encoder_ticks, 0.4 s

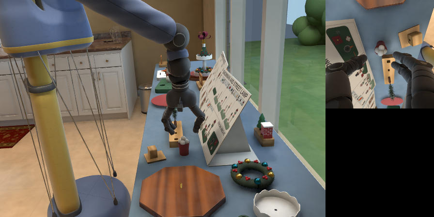R joints 90 112 -123 98 -53 7 -65, 273 -836 115, 13 17 -98, -76 65 1, 68, tips 0 -46 176, 15 44 178, -15 44 178. Torso joints 919. Base. Camera -253 -1685 570, 43 83 -35, 87 -48 -8
3077,3324,647,3166,1448,2124,1309,68,0,-46,176,15,44,178,-15,44,178,919,0,0,2048

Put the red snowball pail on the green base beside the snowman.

3076,3323,642,3167,1456,2118,1312,68,0,-46,176,15,45,178,-15,44,178,918,0,0,2048
